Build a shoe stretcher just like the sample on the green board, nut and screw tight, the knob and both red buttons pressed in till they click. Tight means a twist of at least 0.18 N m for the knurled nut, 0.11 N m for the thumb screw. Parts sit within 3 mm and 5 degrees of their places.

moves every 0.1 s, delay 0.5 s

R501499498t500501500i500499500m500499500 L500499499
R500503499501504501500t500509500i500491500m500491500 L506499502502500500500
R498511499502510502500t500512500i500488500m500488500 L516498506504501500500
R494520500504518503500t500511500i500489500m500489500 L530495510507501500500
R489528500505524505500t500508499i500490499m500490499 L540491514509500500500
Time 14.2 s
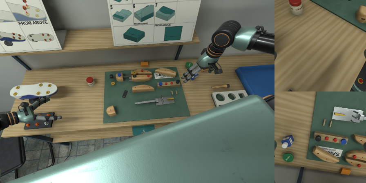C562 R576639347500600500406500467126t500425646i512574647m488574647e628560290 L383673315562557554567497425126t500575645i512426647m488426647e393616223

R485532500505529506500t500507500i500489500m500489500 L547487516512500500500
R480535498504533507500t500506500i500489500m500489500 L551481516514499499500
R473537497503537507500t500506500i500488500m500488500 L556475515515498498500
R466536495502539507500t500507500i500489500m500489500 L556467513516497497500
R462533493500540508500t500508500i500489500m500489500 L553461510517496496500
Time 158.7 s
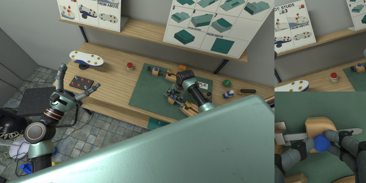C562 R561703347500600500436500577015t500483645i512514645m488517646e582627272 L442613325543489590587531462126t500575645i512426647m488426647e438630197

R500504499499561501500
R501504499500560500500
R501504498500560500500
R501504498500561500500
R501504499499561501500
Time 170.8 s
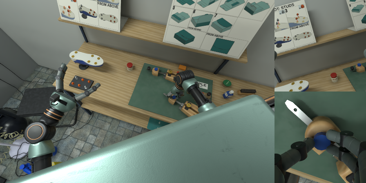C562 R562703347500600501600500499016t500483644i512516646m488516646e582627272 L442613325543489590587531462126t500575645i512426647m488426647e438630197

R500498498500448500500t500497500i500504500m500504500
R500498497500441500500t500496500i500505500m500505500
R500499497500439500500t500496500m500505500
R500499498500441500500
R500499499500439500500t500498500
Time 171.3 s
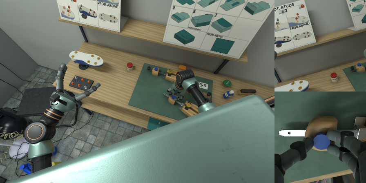C562 R561703347500600500589500454020t500481645i512518646m488518646e582627272 L442613325543490590587531462126t500575645i512426647m488426647e438630196

R501499499500439500500
R501499499500441500500i500501500
R501499498500440500500
R501499498500441500500
R502499499500439500500
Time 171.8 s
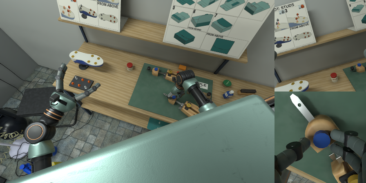C562 R561702346500600500584500554030t500476645i512523646m488523646e583627271 L442613325543490590587531462126t500575645i512426647m488426647e438630197

R502499500500440500500
R501499500500439500500
R500499500500440500500
R500499500500441500500
R501499500500441500500
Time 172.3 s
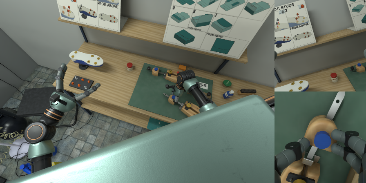C562 R562702346500600500504500600031t500476645i512524646m488524646e583627271 L442613325543490590587531462126t500575645i512426647m488426647e438630196

R500499500500440500500
R500499500500439500500
R499500500500440500500
R500500500500441500500
R499499500500441500500
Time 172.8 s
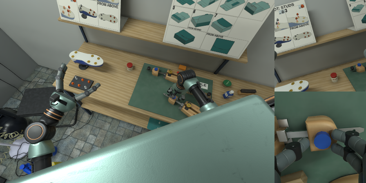C562 R563702346500600500410500543031t500475645i512524646m488524646e584627272 L442613325543490590587531462126t500575645i512426647m488426647e438630196

R499499500500441499500
R499499499500449500500t500504500i500493500m500493500
R499499499500468500500i500490500m500491500
R500499499500486500500i500496500m500496500
R500499499501496500500t500504500i500495500
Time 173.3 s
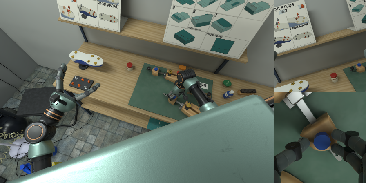C562 R562702347500600500414500450031t500475645i512524646m488524646e583627272 L442613325543490590587531462126t500575645i512426647m488426647e438630196

Rt500504500m500502500
R500499499500500500500
Rt500503499i500498499m500497499
Rt500511495i500491496m500490497
Rt500519491i500484493m500484494
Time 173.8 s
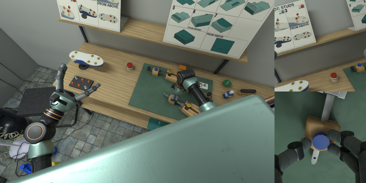C562 R562702347500600499467500405022t500479645i512518646m488518646e583627272 L442613325543490590587531462126t500575645i512426647m488426647e438630196

R501499499500511500500t500521490i500483493m500483494
R502499498501533500500t500516494i500487496m500487496
R502500497501551500500t500513495i500489496m500489497
R501503497500559500500
R500505497500561500500t500515493i500487495m500487495
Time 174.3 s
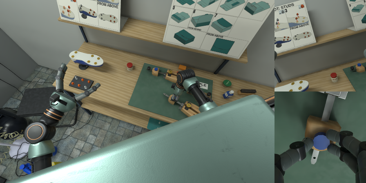C562 R562702347500600500468500405017t500483644i512516646m488517646e583627272 L442613325543490590587531462126t500575645i512426647m488426647e438629196

R500505497500561500500t500518492i500485494m500485494
R500504497500561500500t500520491i500484494m500484494
R500504498499561500500
R500504498499561500500m500484494
R500504498500560500500
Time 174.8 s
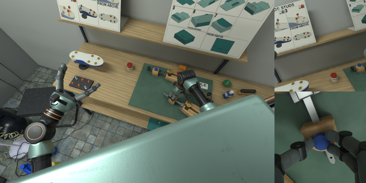C562 R563703347500600500409500459016t500483644i512515646m488517646e583627272 L442613325543489590587531462126t500575645i512426647m488426647e438630197

R500504498500560500500
R500504498500560501500
R499504498499561501500
R499504498499561500500
R499504499499561500500
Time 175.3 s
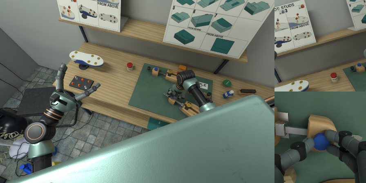C562 R562703347500600500415500553016t500483644i512514645m488516646e583627272 L442613325543489590587531462126t500575645i512426647m488426647e438630197

R500504499500560500500
R500504499500561500500
R500504499500560500500
R500504499500560500500
R500504499500560501500
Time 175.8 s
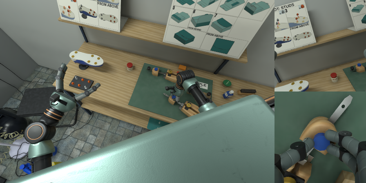C562 R562703347500600500516500599016t500483644i512514646m488516645e582627272 L442613325543489590587531462126t500575645i512426647m488426647e438630197

R500504499500561501500
R501504499500560501500
R501502499499552500500t500511496i500491497m500491497
R501499499499532500500t500501500i500499500m500499500
R500498499500505500500t500499500i500501500m500501500
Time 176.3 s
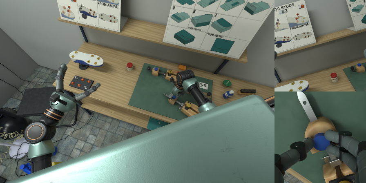C562 R562703347500600501594500533015t500483644i512514646m488516646e582627272 L442613325543489590587531462126t500575645i512426647m488426647e438630197

R499498498500475500500t500498500i500502500m500502500
R499498498500456500500t500497500i500503500m500503500
R499498497500447500500t500497500i500503500m500504500
R500499497500447500500i500503500
R500499498500446500500m500502500
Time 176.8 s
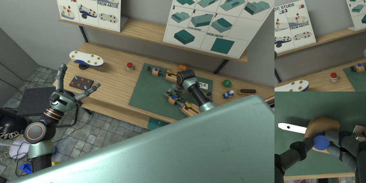C562 R562703347500600500594500467018t500481645i512516646m488518646e583627272 L442613325543490590587531462126t500575645i512426647m488426647e438630196

R500499498500447500500
R500499498500447500500i500500499
R501499498500447500500t500499500i500502500m500501500
R501499498500447500500
R501499498500455500500t500503501i500496501m500496501
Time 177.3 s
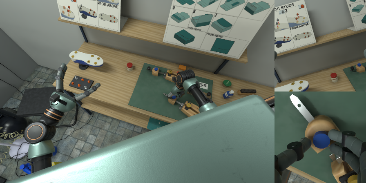C562 R562702346500600500590500543026t500478645i512520646m488522646e583627272 L442613325543490590587531462126t500575645i512426647m488426647e438630196

R501499499500471500500i500496501m500496501
R500499499500487500500i500495500
R500499499500496500500t500505500i500501500m500494500
Rt500504498i500496498m500496498
Rt500511495i500490496m500491496
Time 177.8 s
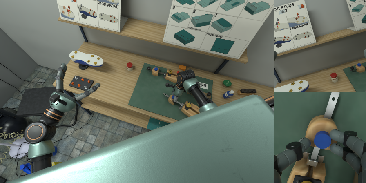C562 R562702346500600499513501599028t500477645i512522646m488522646e583627271 L442613325543490590587531462126t500575645i512426647m488426647e438630196

Rt500516493i500486495m500487495
Rt500513494i500489496m500489496
Rt500514495
R499499500501505500500
R497499501501517500500
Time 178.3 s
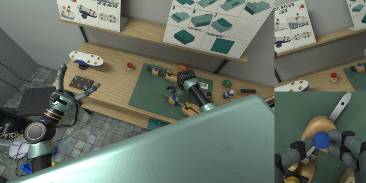C562 R562702346500600499501501600019t500482645i512518646m488518647e583627271 L442613325543490590587531462126t500575645i512426647m488426647e438630196

R496500501501527500500m500489496
R497502501501531500500
R498504500500531500500t500514494i500489496m500488496
R499503499500531500500t500513494m500489496
R499503498500531500500t500515493i500488496m500488495
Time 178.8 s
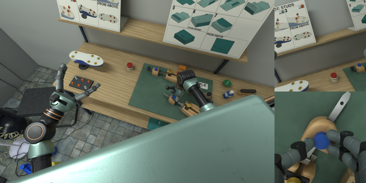C562 R562702346500600500511500599016t500483645i512517646m488517646e583627271 L442613325543490590587531462126t500575645i512426647m488426647e438629196

R499503499500531500500t500517492i500486495m500485494
R499503499500531500500t500519491i500484494m500483493
R499502499500531500500m500483494
R499502499500528501500
R499502499500520501500
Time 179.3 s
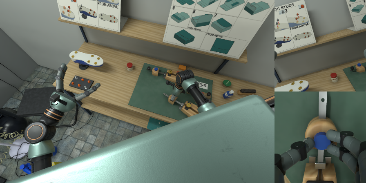C562 R561703347500600501557499582016t500483644i512516646m488517646e582627272 L442613325543489590587531462126t500575645i512426647m488426647e438630197

R500499499500497500500
hold
hold
R500500499
hold
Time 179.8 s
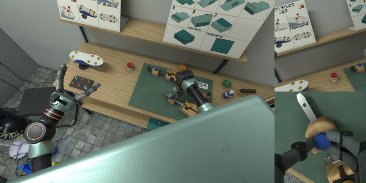C562 R561703347500600501590500544016t500484644i512516645m488518646e581628272 L442613325543489590587531462126t500575645i512426647m488426647e438630197

R500500499500501500500
R500502499500506500500
R500504499499511500500t500516493i500487495m500484494
R500504499499513500500t500519492i500486495m500482493
R501504499500512500500
R501504499500508501500
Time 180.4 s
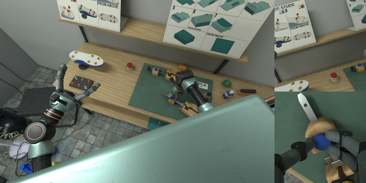C562 R561703347500600501587499550016t500484644i512516646m488518646e581627272 L442613325543490590587531462126t500575645i512426647m488426647e438630197

hold
hold
R500501498499497500500
R500499499499494500500t500515494i500491497m500486495
R500500499500495500500t500505498i500497499m500495499
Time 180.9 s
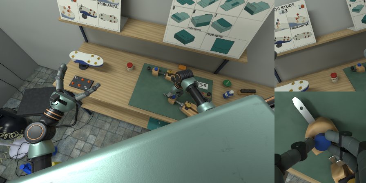C562 R561703348501600500594499534015t500484644i512514645m488518646e581627273 L442613325543489590587531462126t500575645i512426647m488426647e438630197

Rt500499500i500501500m500501500
Rt500498500i500502500m500502500
Rt500497500i500503500m500503500
Rt500496500i500504500m500504500
Ri500504500m500504500
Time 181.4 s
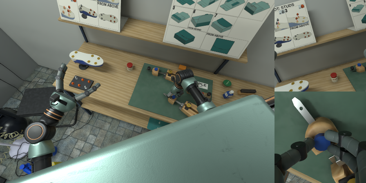C562 R561703347500600499592500539016t500483644i512514645m488518646e581627273 L442613325543490590587531462126t500575645i512426647m488426647e438630196

Rm500502500
R500498499t500498500i500504500m500501500
Ri500503501
Rt500498501i500503501
R500499499i500502501m500501500
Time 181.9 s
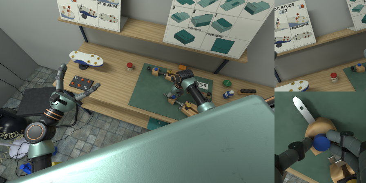C562 R561703347500600500592500539024t500479645i512518646m488522646e581627272 L442613325543490590587531462126t500575645i512426647m488426647e438630196

hold
Rt500499500i500501500
hold
R500498499i500501500
R501491499
R504482499501501500500t500496500i500505500m500504500
R523479501504503498500t500494500i500506500m500506500
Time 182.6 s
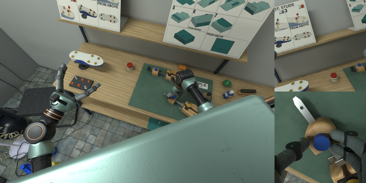C562 R561703347500600500592500539032t500475645i512523647m488524646e581627272 L442613325543490590587531462126t500575645i512426647m488426647e438630196

R544481502508505497500
R559483503511505496500
R565485504511505497500
R566488505506505498500i500501500
R567489506502505500500
R565491507496505503500
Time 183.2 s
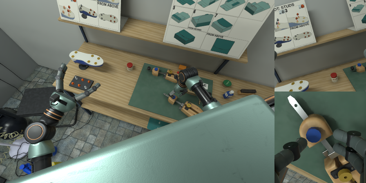C562 R570696348503600506593496535041t500470645i512528647m488529647e592623270 L443613325543489590587531462126t500575645i512426647m488426647e438629196

R567492507492505504500
R559497507490505504500
R549502505491504504500
R528509501494503503500
R510512499
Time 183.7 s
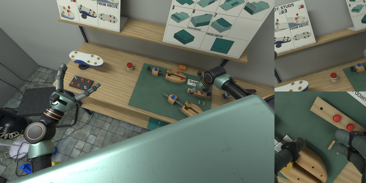C562 R604690352505599512596492526044t500469645i512530647m488530647e617602273 L442613325543490590587531462126t500575645i512426647m488426647e438630197

R501509498
hold
hold
hold
R499507499
